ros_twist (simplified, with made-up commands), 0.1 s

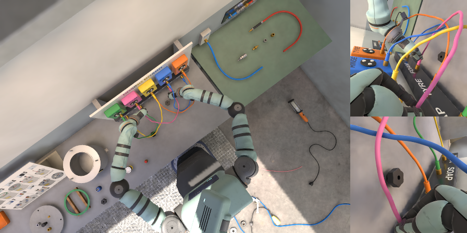R 641 -186 60, 50 -17 -85, 12 98 -13, 0, tips 14 34 106, 14 43 105, 6 38 53. L 639 39 192, 46 0 -89, -1 100 0, 0, tips 14 -31 105, 15 -43 106, 6 -38 53. Base. Camera 423 -76 1323, 6 -2 -100, -59 -81 -1

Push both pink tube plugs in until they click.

right_twist: {linear: {x: -0.023, y: -0.005, z: 0.006}, angular: {x: 0.00, y: 0.03, z: 0.00}}
right_gripper: {position: 0.000}
right_thumb: {thumb_x: -0.007, thumb_y: -0.079, thumb_z: 0.030}
right_index: {index_x: -0.012, index_y: 0.072, index_z: 0.028}
right_middle: {middle_x: 0.000, middle_y: -0.005, middle_z: 0.017}
left_twist: {linear: {x: -0.022, y: -0.005, z: -0.006}, angular: {x: 0.00, y: 0.03, z: 0.00}}
left_gripper: {position: 0.000}
left_thumb: {thumb_x: -0.008, thumb_y: 0.067, thumb_z: 0.026}
left_index: {index_x: -0.021, index_y: -0.072, index_z: 0.035}
left_middle: {middle_x: 0.000, middle_y: -0.005, middle_z: 0.017}
cmd_vel: {linear: {x: 0.000, y: 0.000}, angular: {z: 0.00}}
